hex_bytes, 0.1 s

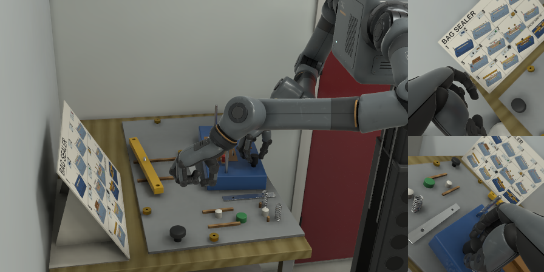R 179 742 1397, 1 100 1, -92 1 -39, 26, tips 17 25 124, 25 67 125, 6 66 124, -13 42 56. L -3 631 1029, 1 100 0, 100 -1 3, 14, tips 17 -25 107, 26 -67 109, 6 -43 75, -13 -40 66. Base. Camera 840, 1 44 90, 100 -3 0

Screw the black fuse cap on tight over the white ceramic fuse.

8008008008007FA555B778008008008008008008008008008007FA81A800800800800800800DB0800800800800800800800800800800800800800800800
